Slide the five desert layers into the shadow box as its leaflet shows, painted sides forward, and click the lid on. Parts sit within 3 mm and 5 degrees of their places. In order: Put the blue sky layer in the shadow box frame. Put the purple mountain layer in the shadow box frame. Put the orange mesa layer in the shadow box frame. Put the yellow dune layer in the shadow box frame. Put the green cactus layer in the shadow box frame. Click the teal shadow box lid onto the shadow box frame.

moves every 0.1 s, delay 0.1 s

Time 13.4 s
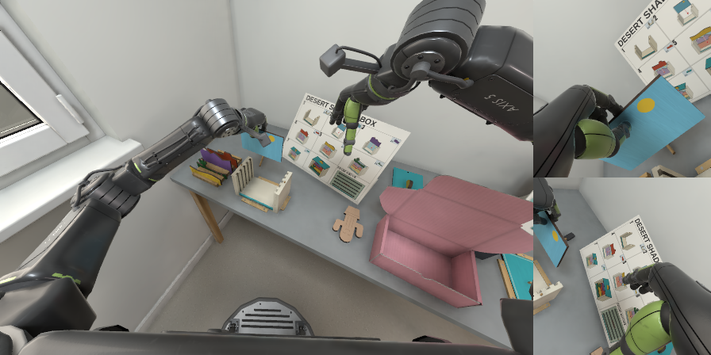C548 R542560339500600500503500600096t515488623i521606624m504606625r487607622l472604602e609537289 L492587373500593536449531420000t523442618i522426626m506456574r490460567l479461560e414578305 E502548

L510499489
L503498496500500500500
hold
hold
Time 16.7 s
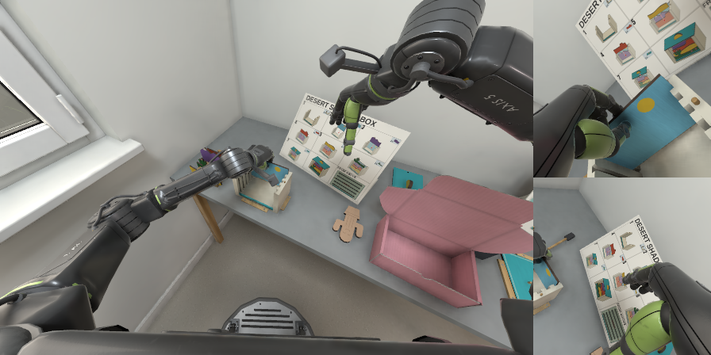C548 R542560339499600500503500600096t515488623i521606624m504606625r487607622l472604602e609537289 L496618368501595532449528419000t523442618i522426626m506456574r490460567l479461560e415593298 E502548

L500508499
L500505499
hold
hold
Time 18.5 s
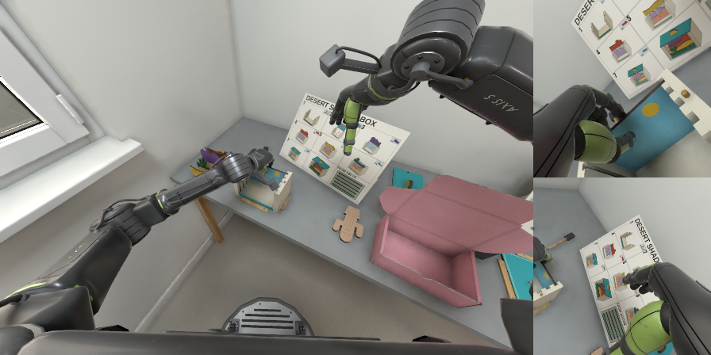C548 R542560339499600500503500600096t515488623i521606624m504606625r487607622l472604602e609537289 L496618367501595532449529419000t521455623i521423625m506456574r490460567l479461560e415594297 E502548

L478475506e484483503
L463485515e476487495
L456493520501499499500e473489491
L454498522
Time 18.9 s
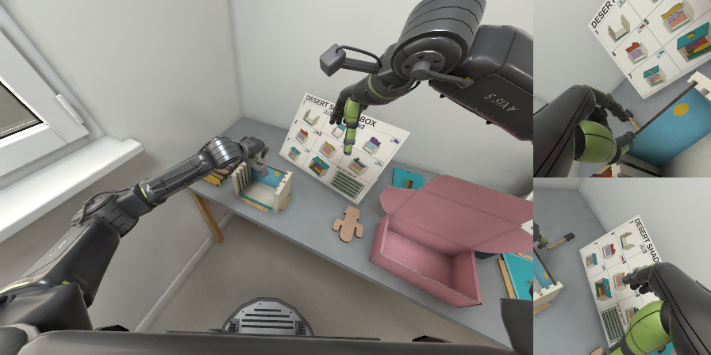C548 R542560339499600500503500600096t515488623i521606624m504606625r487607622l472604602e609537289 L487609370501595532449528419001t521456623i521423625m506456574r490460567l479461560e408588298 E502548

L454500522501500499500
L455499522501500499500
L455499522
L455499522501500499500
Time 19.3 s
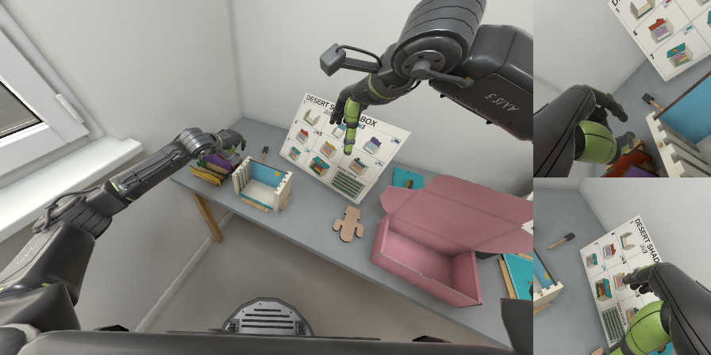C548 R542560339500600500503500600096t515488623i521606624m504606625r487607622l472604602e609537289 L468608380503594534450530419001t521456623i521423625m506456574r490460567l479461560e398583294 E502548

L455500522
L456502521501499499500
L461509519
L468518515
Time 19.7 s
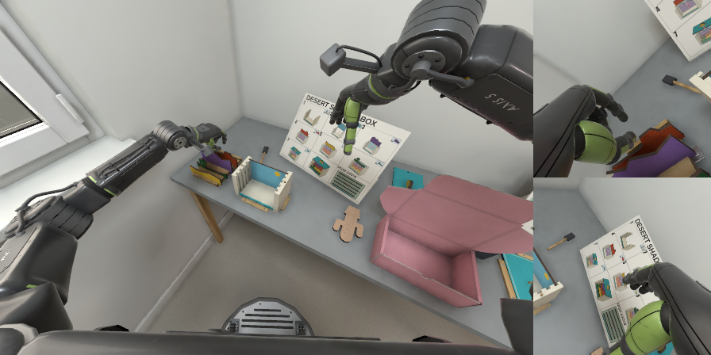C548 R542560339500600500503500600096t515488623i521606624m504606625r487607622l472604602e609537289 L449609390504594535451532419001t521456623i521423625m506456574r490460567l479461560e393580291 E502548

L480522509501500500500
L491521503
L498513500
hold
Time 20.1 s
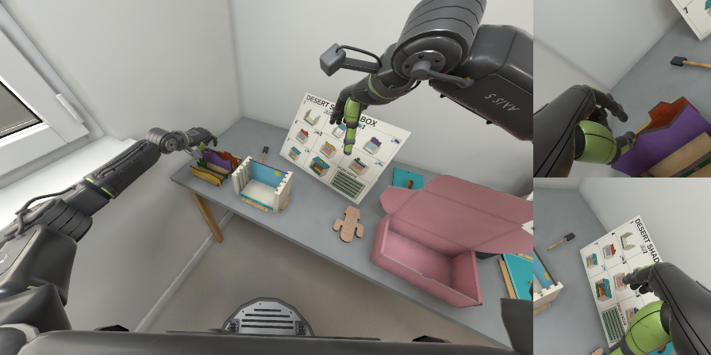C548 R542560339500600500504500600096t515488623i521606624m504606625r487607622l472604602e609537288 L439617395504593535451533419001t521456623i521423625m506456574r490460567l479461560e393581290 E502548

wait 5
L501498499
hold
hold
hold
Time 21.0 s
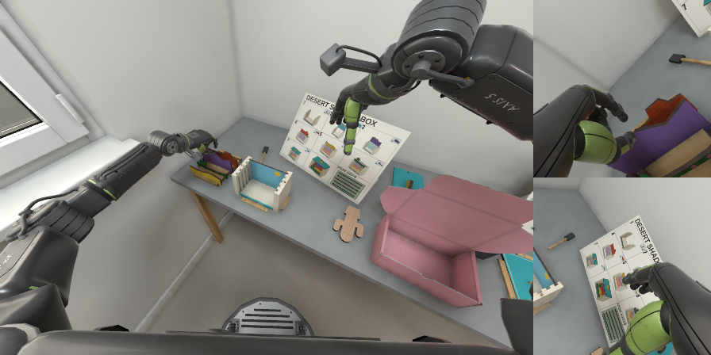C548 R542560339500600500504500600096t515488623i521606624m504606625r487607622l472604602e609537289 L439618395504593536451533419001t521456623i521423625m506456574r490460567l479461560e393582290 E502548

L500505499
L500512499
L500515498500500499500
L501513498
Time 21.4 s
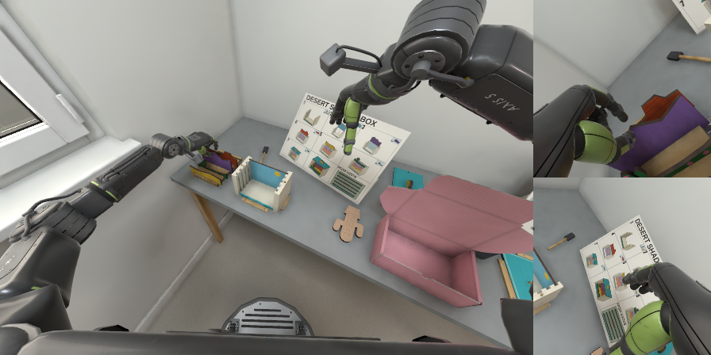C548 R542560339500600500503500600096t515488623i521606624m504606625r487607622l472604602e609537289 L439622396504593535451533419001t521456623i521423625m506456574r490460567l479461560e394583290 E502548

L500512498
L500510498
hold
L500501498
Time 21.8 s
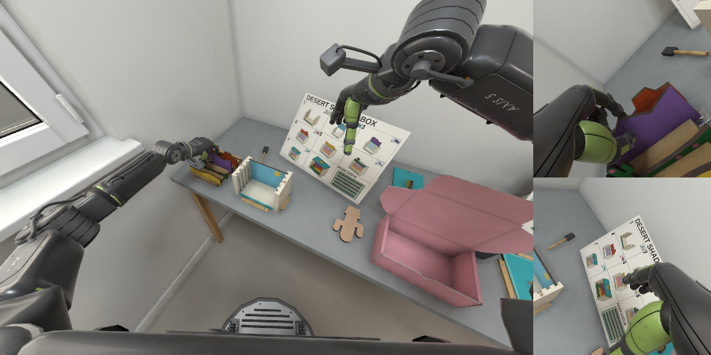C548 R542560339500600500503500600096t515488623i521606624m504606625r487607622l472604602e609537289 L439627395505593535451533419001t521456623i521423625m506456574r490460567l479461560e395585289 E502548

hold
hold
Lt501489495i500505500
L500498499t502485493i501503501
Li501504500
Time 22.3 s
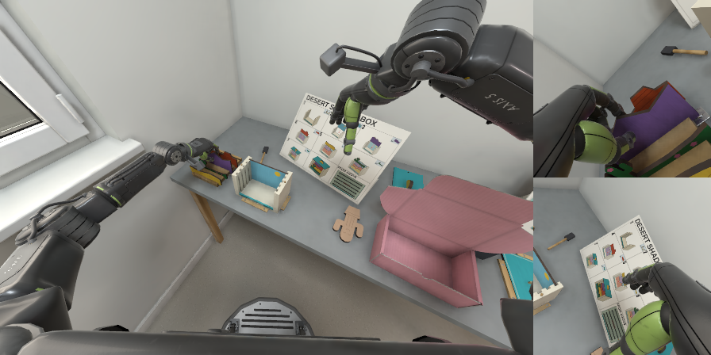C548 R542560339500600500503500600096t515488623i521606624m504606625r487607622l472604602e609537289 L439628395505593536451533419000t521454622i521424626m506456574r490460567l479461560e395585289 E502548

Lt501493496i500504500
Lt500496498i499505500
Lt500495496
Li500504500
hold
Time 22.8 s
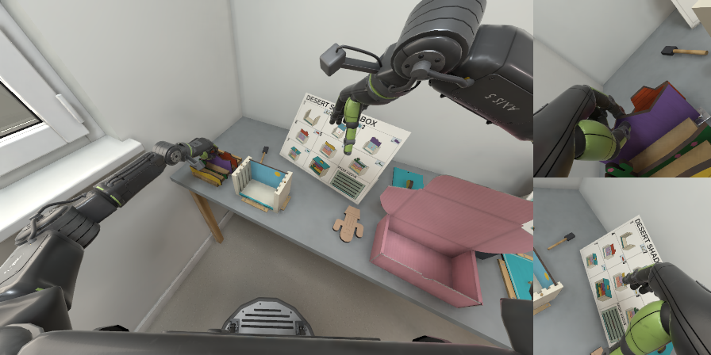C548 R542560339500600500503500600096t515488623i521606624m504606625r487607622l472604602e609537289 L439627395505593536451533419000t523442616i521427627m506456574r490460567l479461560e395585289 E502548

Lt500496498
Lt500496499
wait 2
L501485499e498492502
L501470499e495486503
L500457500
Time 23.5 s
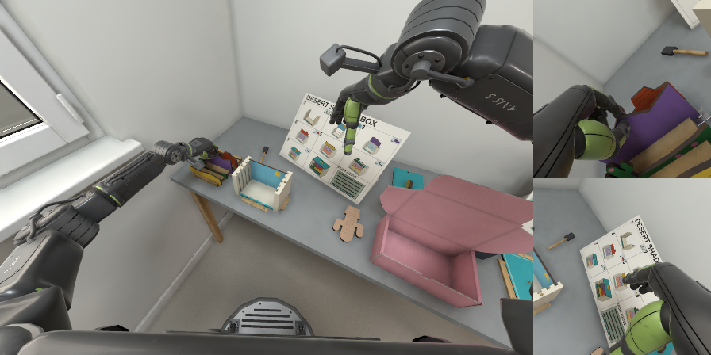C548 R542560339500600500503501600096t515488623i521606624m504606625r487607622l472604602e609537289 L439626395505593535451533419000t523441616i521426627m506456574r490460567l479461560e394584289 E502548

L501451499
L503445498
L508447494
L521457487500499501500
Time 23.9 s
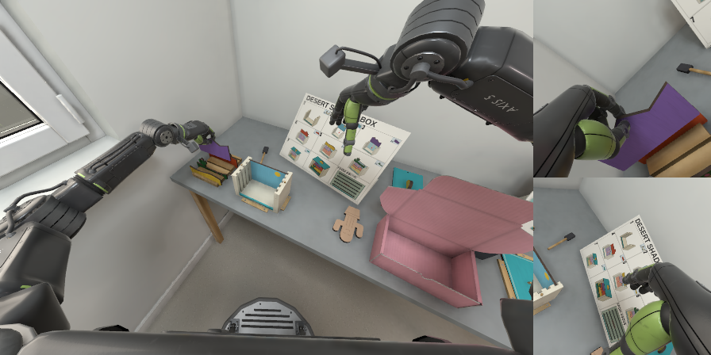C548 R542560338500600499504501600096t515488623i521606624m504606625r487607622l472604602e609537288 L440606395505593536451533419000t523441616i521426627m506456574r490460567l479461560e391577290 E502548

L535471480
L544485475500500501500
L547494472
L548500471500501501500e511505508
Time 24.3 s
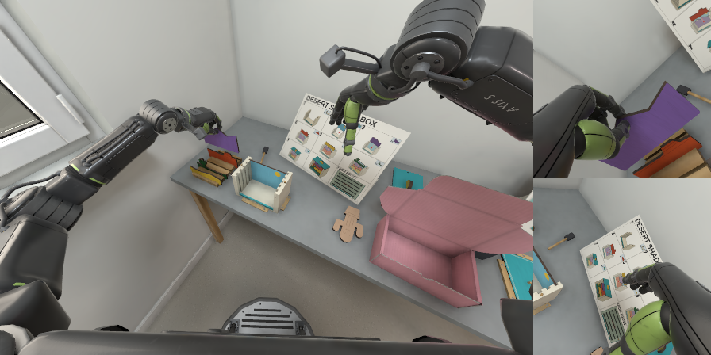C548 R542560339500600500504500600096t515488623i521606624m504606625r487607622l472604602e609537289 L452593387503593536451533419000t523441616i521426627m506456574r490460567l479461560e392574293 E502548

L548500472
L548499472501500501500
L548499471500500502500
L546499472
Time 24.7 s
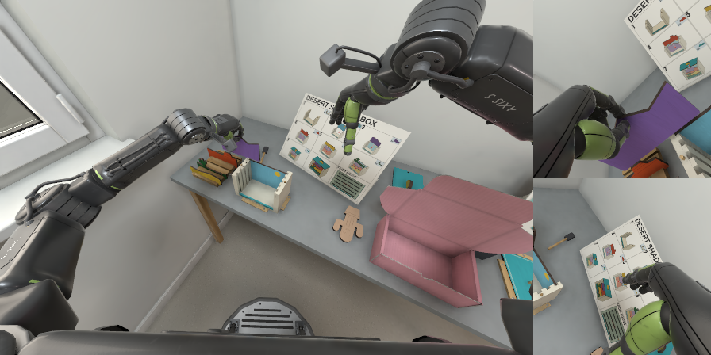C548 R542560339500600500503500600096t515488623i521606624m504606625r487607622l472604602e609537289 L473593375502593536451533419000t523441616i521426627m506456574r490460567l479461560e399577297 E502548

L543499474
L535500479500500501500
L526499484
L514498491e509499505
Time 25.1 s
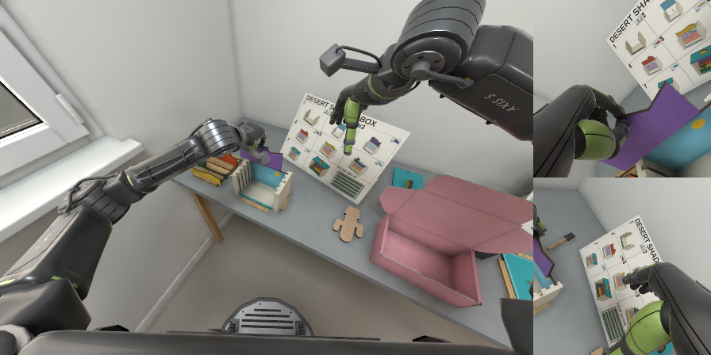C548 R542560339500600500504500600096t515488623i521606624m504606625r487607622l472604602e609537289 L491593365500593536450531419000t523441616i521426627m506456574r490460567l479461560e409580302 E502548

hold
L498499499
hold
hold
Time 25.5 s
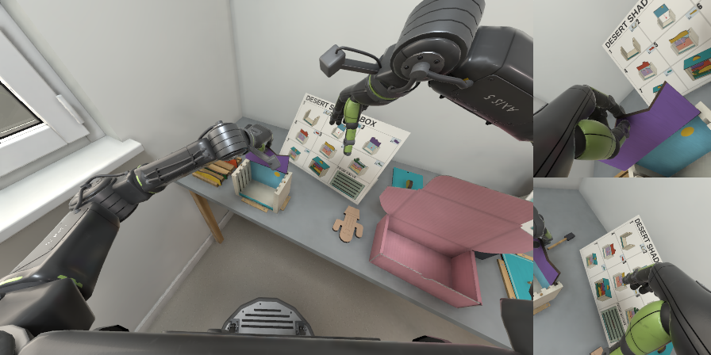C548 R542560339499600500503500600096t515488623i521606624m504606625r487607622l472604602e609537289 L495593363500593536450531419000t523441616i521426627m506456574r490460567l479461560e412580304 E502548

hold
hold
L499500499
hold
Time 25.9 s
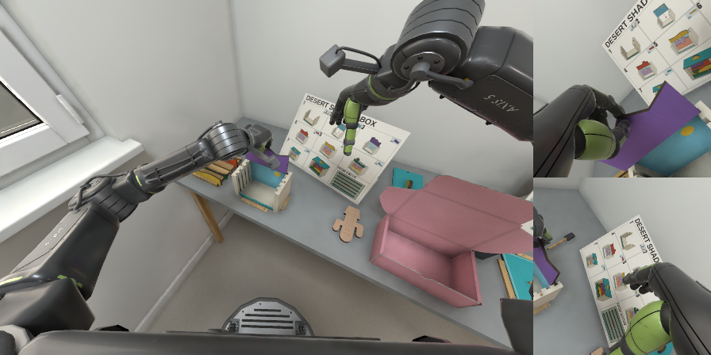C548 R542560339499600500503500600096t515488623i521606624m504606625r487607622l472604602e609537289 L494593363500593536450531419000t523441616i521426627m506456574r490460567l479461560e412580304 E502548

hold
hold
L499504498503501502500
L499510496505502503500
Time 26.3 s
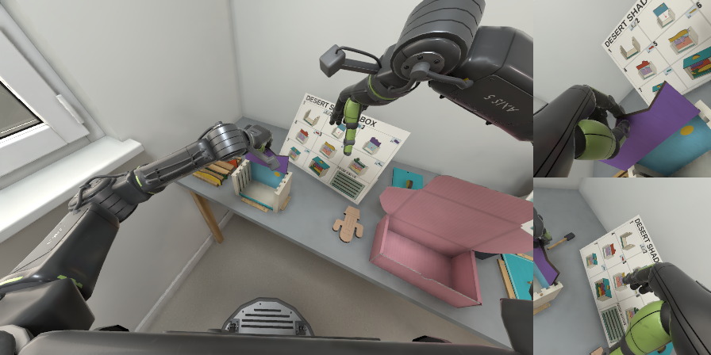C548 R542560339499600500504500600096t515488623i521606624m504606625r487607622l472604602e609537289 L494594363500593536450531420000t523441616i521426627m506456574r490460567l479461560e412580304 E502548

L499510496
L499507498
L500505499
L500504499
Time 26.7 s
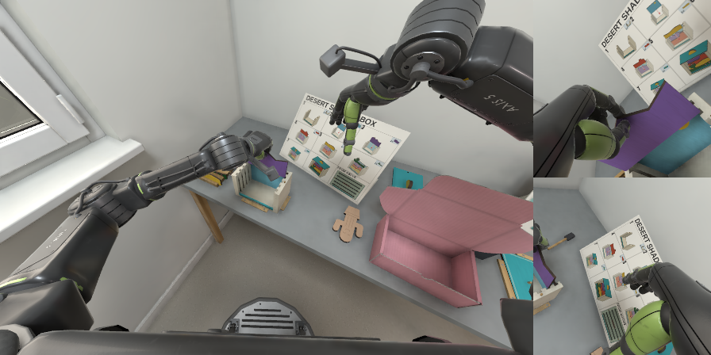C548 R542560339499600500504500600096t515488623i521606624m504606625r487607622l472604602e609537289 L494598362498592540447533422000t523441616i521426627m506456574r490460567l479461560e411583302 E502548

L501503498
L501502498
L500503499499500499500
L498505500499500497500
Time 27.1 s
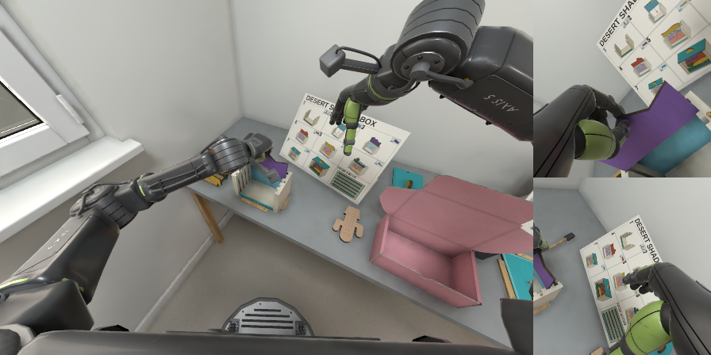C548 R542560339499600500504500600096t515488623i521606624m504606625r487607622l472604602e609537289 L494600362498592540448533421000t523441616i521426627m506456574r490460567l479461560e411584302 E502548

L497506500499500497500
L497506500499500498500
L498503500
hold
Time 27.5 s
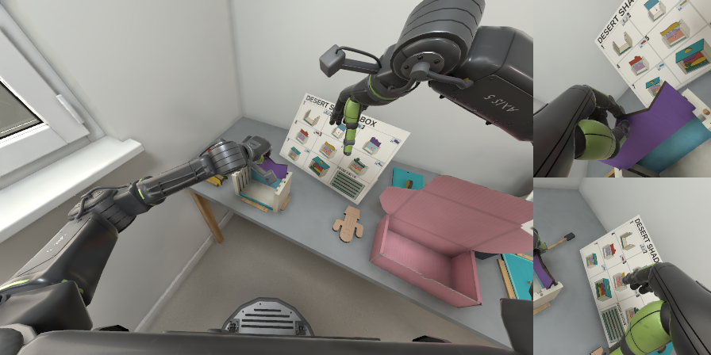C548 R542560339500600500503500600096t515488623i521606624m504606625r487607622l472604602e609537289 L494603363501592538449533421000t523441616i521426627m506456574r490460567l479461560e410585300 E502548

L499499499
hold
L499500498
L499508498
L499519498501500500500
L499528499502500499500
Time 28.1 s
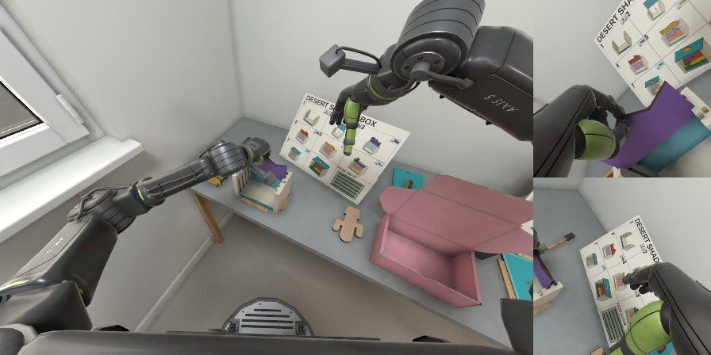C548 R542560339499600500503500600096t515488623i521606624m504606625r487607622l472604602e609537289 L494605362501593538449533421000t523441616i521426627m506456574r490460567l479461560e409586299 E502548

L499534499503500499500e497516489
L499535498503500499500
L500532498502500498500
L500524498
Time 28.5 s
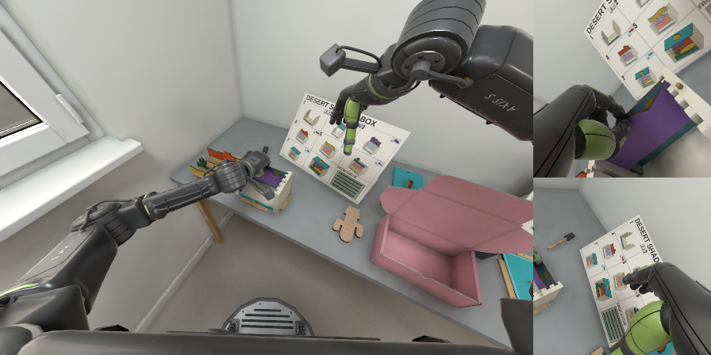C548 R542560339500600500503500600096t515488623i521606624m504606625r487607622l472604602e609537289 L493618363502591541449536422000t523441616i521426627m506456574r490460567l479461560e409593295 E502548

L500515498
L500508499
L499505499
L499502499
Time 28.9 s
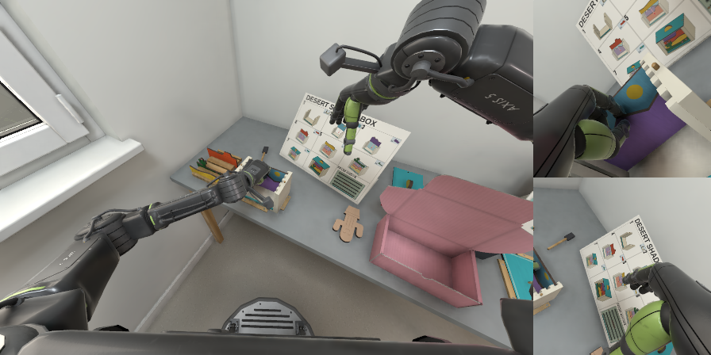C548 R542560339499600500503500600096t515488623i521606624m504606625r487607622l472604602e609537289 L494627363503591542450538422000t523440616i522426627m506456574r490460567l479461560e409597292 E502548

hold
hold
Lt501517508i499497500
Lt503517507i498497499
Lt503517507i498497499
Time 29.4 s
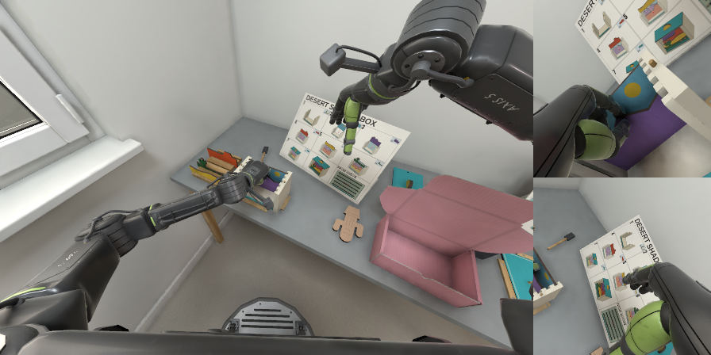C548 R542560339499600500503500600096t515488623i521606624m504606625r487607622l472604602e609537289 L494627363503591542450538422000t523442617i521425627m506456574r490460567l479461560e409597292 E502548

Lt500509503i499497499
Lt498501501i501499499
Lt496497499i501501499
Lt498496499i502502500
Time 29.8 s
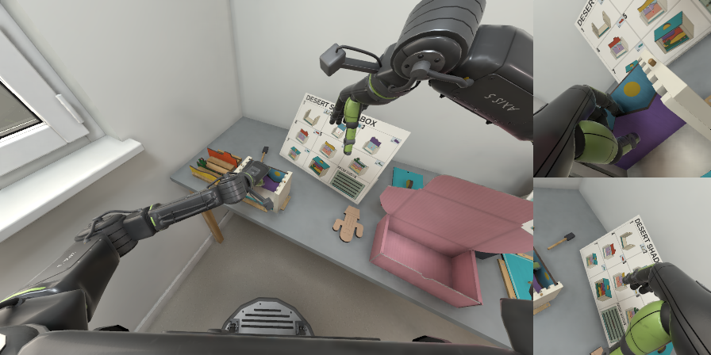C548 R542560339500600500504500600096t515488623i521606624m504606625r487607622l472604602e609537289 L493628363503591542450537422005t524459624i520422626m506456574r490460567l479461560e409597291 E502548

Lt499497499
hold
hold
L500489499i499500500
L500478499
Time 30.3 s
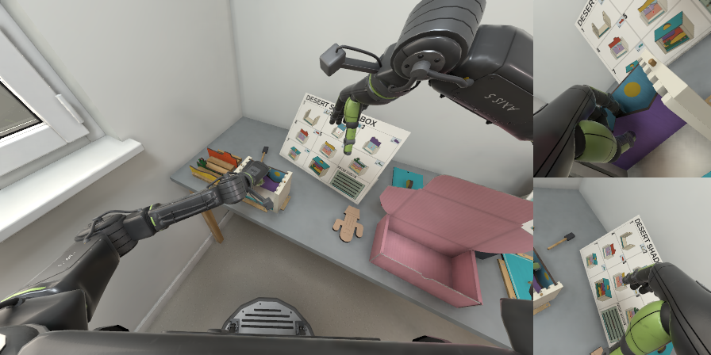C548 R542560339499600500503500600096t515488623i521606624m504606625r487607622l472604602e609537289 L493628363503591542450538422000t522455623i522424626m506456574r490460567l479461560e409597291 E502548

L499469498
L496466498
L487467507500500501500e490479508
L476472517500500502500e485475506
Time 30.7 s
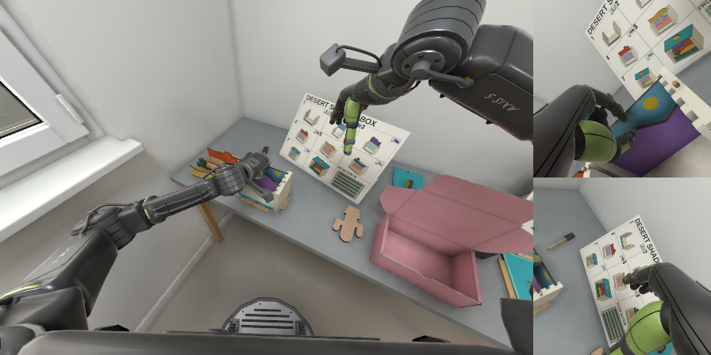C548 R542560339499600500503500600096t515488623i521606624m504606625r487607622l472604602e609537289 L493616362503591542450538422000t522455623i521424626m506456574r490460567l479461560e408593294 E502548

L468482526500500503500t499499499
L464493531
L462498533500499502500
L462498534501499503500
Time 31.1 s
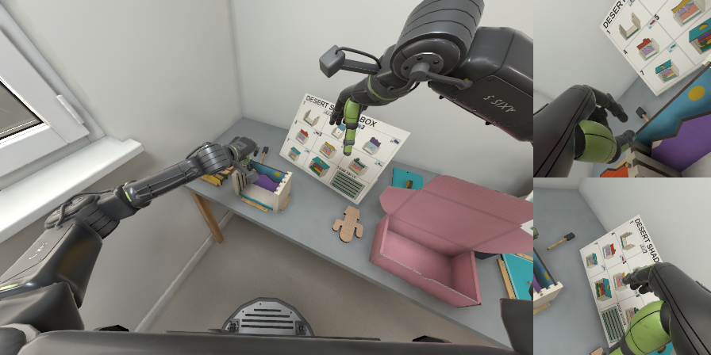C548 R542560339499600500504500600096t515488623i521606624m504606625r487607622l472604602e609537289 L481609373500591542448536422000t521454622i521424626m506456574r490460567l479461560e401584295 E502548

L463498534501500503500
L464499533500500503500
L463501533500499503500
L465504532
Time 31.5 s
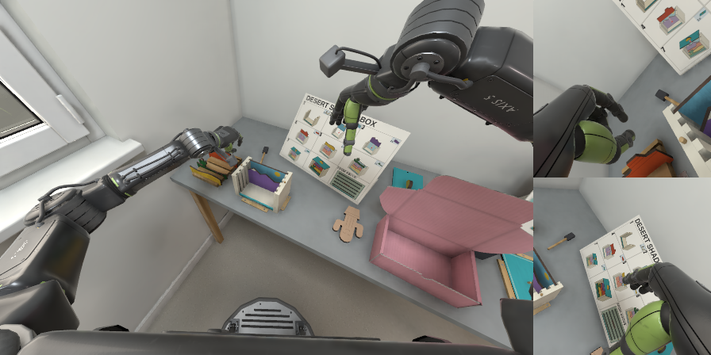C548 R542560339500600500504500600096t515488623i521606624m504606625r487607622l472604602e609537289 L464608388496591542447534422000t521453622i521424626m506456574r490460567l479461560e398579296 E502548

L471515526501499502500
L478525519
L488529509500500501500
L495524503
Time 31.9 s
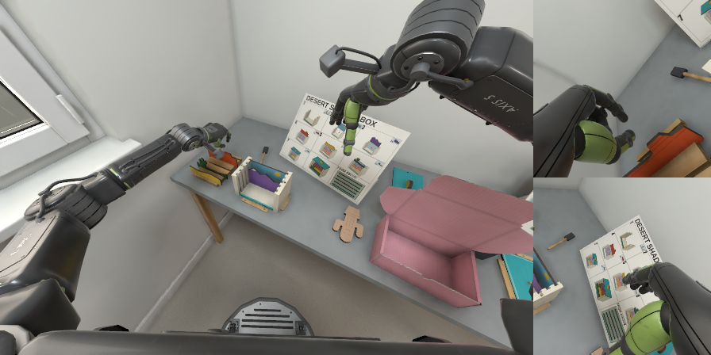C548 R542560339500600500504500600096t515488623i521606624m504606625r487607622l472604602e609537288 L452615400493591542447532421000t521453622i521424626m506456574r490460567l479461560e400578297 E502548

L500514499
hold
hold
hold
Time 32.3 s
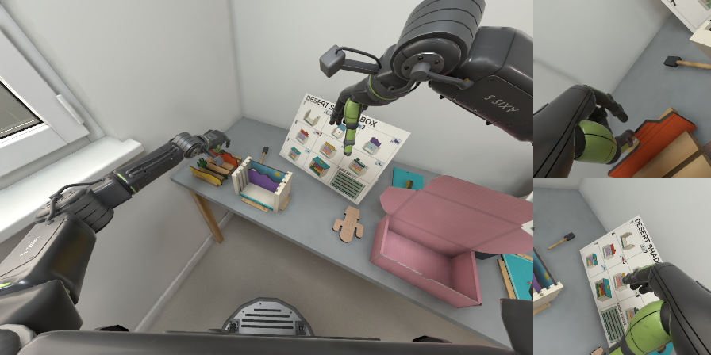C548 R542560338500600500503500600096t515488623i521606624m504606625r487607622l472604602e609537288 L450622401493591542447532421000t521453622i521424626m506456574r490460567l479461560e401581297 E502548

hold
L500506499
L500512499
L500515498e503503501
L499513498
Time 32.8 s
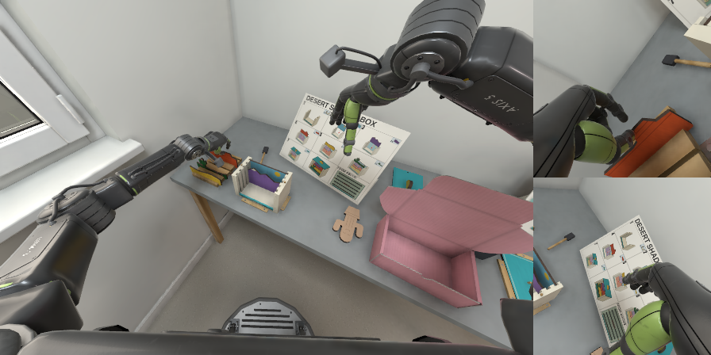C548 R542560339500600500504500600096t515488623i521606624m504606625r487607622l472604602e609537288 L450625401493591542447532421000t521453622i521424626m506456574r490460567l479461560e402582297 E502548

L499511498
L500510497
L500505498
hold
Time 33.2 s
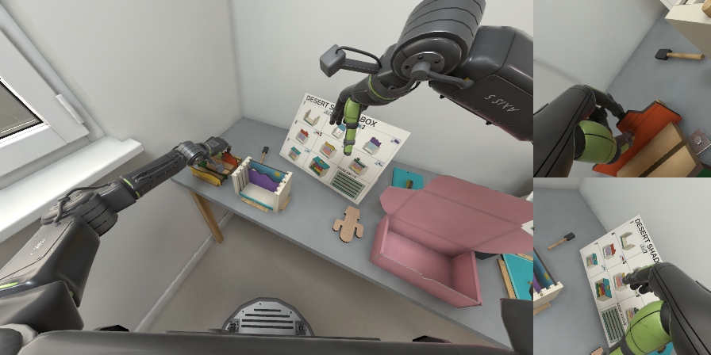C548 R542560338500600500504500600096t515488623i521606624m504606625r487607622l472604602e609537288 L450630401493591542447532421000t521453622i521424626m506456574r490460567l479461560e402583296 E502548

hold
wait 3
L501498498
hold
L500499499
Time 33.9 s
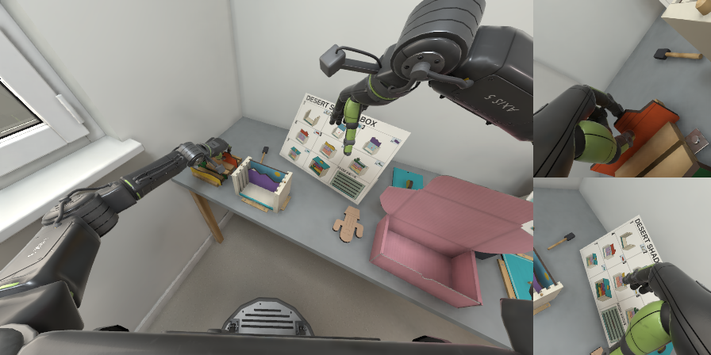C548 R542560338500600500503500600096t515488623i521606624m504606625r487607622l472604602e609537288 L450631400493591542447532421000t521453622i521424626m506456574r490460567l479461560e402584296 E502548

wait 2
Lt501487494i500506500
Lt502487494i501504501
Li501504500
Lt501495496i500505500
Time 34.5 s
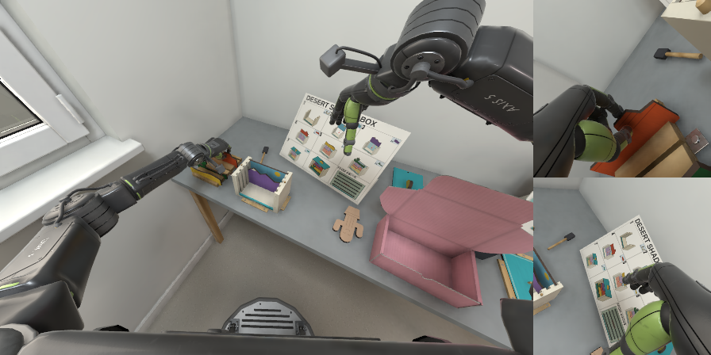C548 R542560338500600500503500600096t515488623i521606624m504606625r487607622l472604602e609537288 L450631400493591542447532421000t522445618i521427626m506456574r490460567l479461560e402584296 E502548

Lt501495495
Lt501494495
Li500507499
Lt500495498
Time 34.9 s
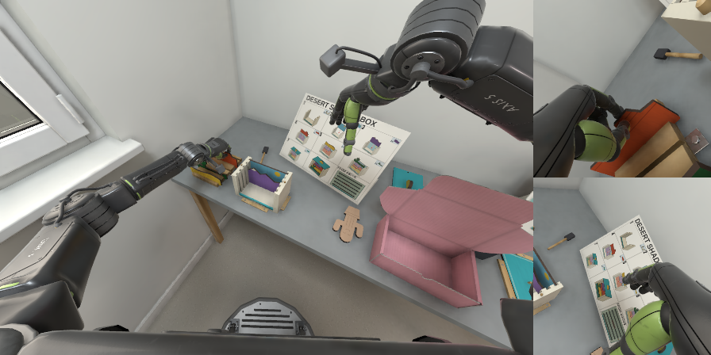C548 R542560338500600500503500600096t515488623i521606624m504606625r487607622l472604602e609537288 L450631400493591542447532421000t523441615i521427626m506456574r490460567l479461560e402584296 E502548

Lt500493498
hold
hold
hold
L500485499t500504501
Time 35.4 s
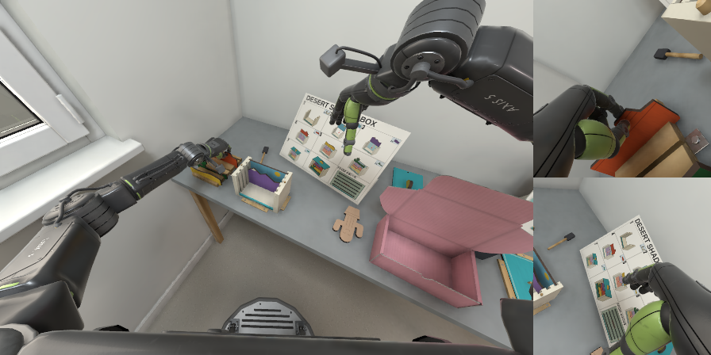C548 R542560338500600500504500600096t515488623i521606624m504606625r487607622l472604602e609537289 L450631400493591542447532421000t523440616i522426627m506456574r490460567l479461560e402584296 E502548

L500469499t500506502
L500455499t499508503
L500448499
L503443497t500499499
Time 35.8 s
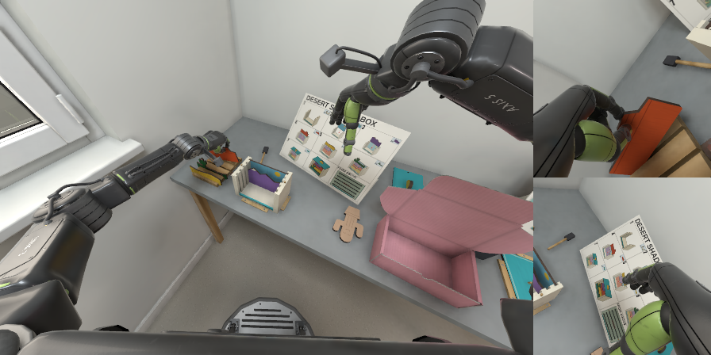C548 R542560338500600499503501600096t515488623i521606624m504606625r487607622l472604602e609537288 L450620400493590542447532421000t523447618i522430626m506456574r490460567l479461560e400579296 E502548

L507445493500500501500t501495497
L518456483
L530471472501500502500e499491502
L537486464501500503500e502498502
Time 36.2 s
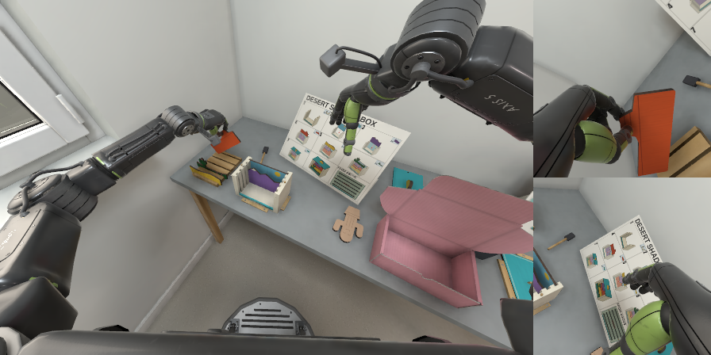C548 R542560338500600500503500600096t515488623i521606624m504606625r487607622l472604602e609537288 L454598397492590542447532422000t523448618i521432626m506456574r490460567l479461560e397571298 E502548

L540495460e506505503
L541500460500500502500e510508505
L542500460501500503500e514507508
L542500460501500503500
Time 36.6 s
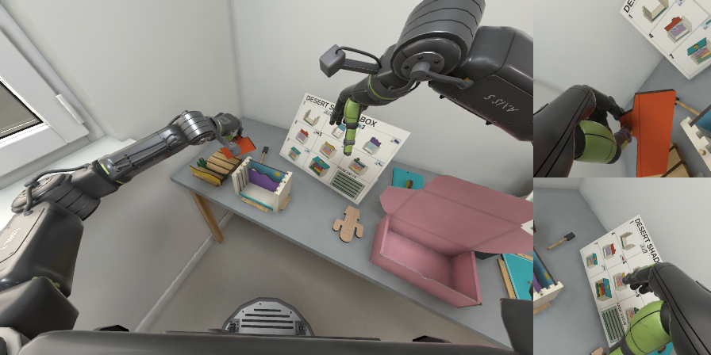C548 R542560339500600499504501600096t515488623i521606624m504606625r487607622l472604602e609537289 L470595381489589543446531422000t523447618i521431626m506456574r490460567l479461560e399572299 E502548

L541500460501500503500
L539500461
L537501463500500502500
L531500470500500502500
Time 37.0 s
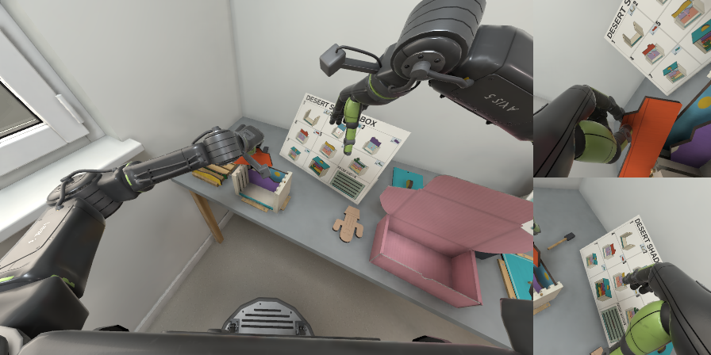C548 R542560339500600500503500600096t515488623i521606624m504606625r487607622l472604602e609537289 L488595364485588545445530422000t523447618i521431626m506456574r490460567l479461560e408575304 E502548

L523500478500500502500e521500509
L512500487
hold
hold
